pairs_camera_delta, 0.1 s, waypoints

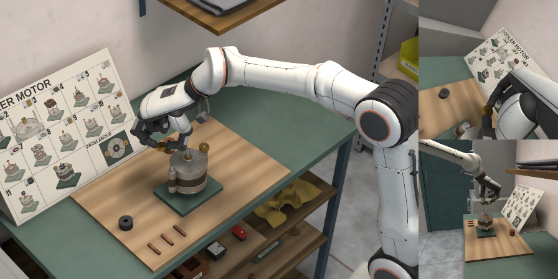R -115 21 1688, -3 73 68, -97 -18 15, 8, tips 24 46 154, 25 86 156, 9 65 89, -14 60 80, -31 60 73. Camera 1325, 2 -74 -67

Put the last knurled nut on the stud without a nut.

position x=+11 y=+4 z=-7 rotation rx=-1.0 ry=-6.9 rz=-6.6 grip=-8 thumb thumb_x=+1 thumb_y=+6 thumb_z=-2 index index_x=+1 index_y=-7 index_z=-3 middle middle_x=+0 middle_y=+0 middle_z=+0 ring ring_x=+0 ring_y=+0 ring_z=+0 little little_x=+1 little_y=-1 little_z=+0
